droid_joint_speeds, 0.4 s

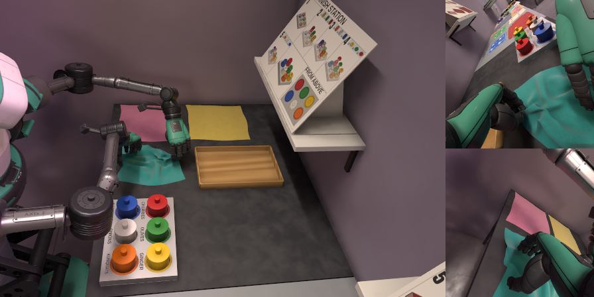R joints 97 -5 -92 88 -109 53 -159, 384 267 818, -1 0 -100, 23 97 0, 60, tips 15 9 124, 21 84 126, 4 85 126, -13 85 122, -28 86 109. L joints 79 63 -66 87 110 -69 -59, 556 275 815, 1 1 -100, -26 96 0, 0, tips 16 -45 122, 21 -58 126, 4 -55 124, -12 -51 122, -28 -53 109. Torso joints 157. Base. Camera 538 -733 1694, 15 76 -64, 99 -11 10

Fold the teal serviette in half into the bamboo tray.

[-0.05, 0.04, -0.04, 0.02, -0.02, -0.08, -0.08, 0.37, 0.000, 0.000, 0.000, 0.000, 0.000, 0.000, 0.000, 0.000, 0.000, 0.000, 0.000, 0.000, 0.000, 0.000, 0.000, 0.00, 0.00, 0.00, 0.00, 0.00, 0.00, 0.00, 1.00, 0.000, 0.000, 0.000, 0.000, 0.000, 0.000, 0.000, 0.000, 0.000, 0.000, 0.000, 0.000, 0.000, 0.000, 0.000, 0.000, 0.000, 0.000, 0.000]
